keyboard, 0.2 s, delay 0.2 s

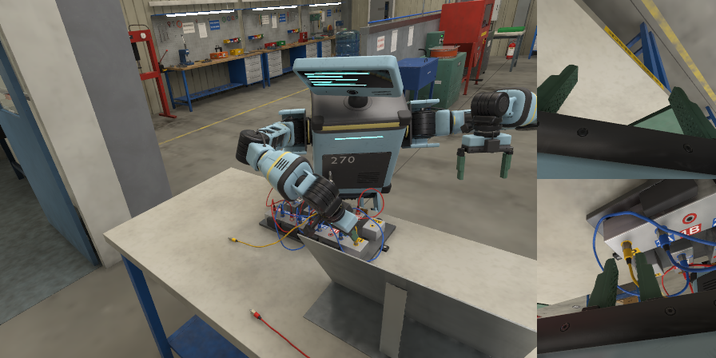R 184 579 744, 44 85 29, -56 1 83, 23. L 604 478 852, -2 98 -19, 99 0 -11, 110. Base. Camera 686, -4 45 89, 100 10 0

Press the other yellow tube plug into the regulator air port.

R> a15 r30 s10 e1
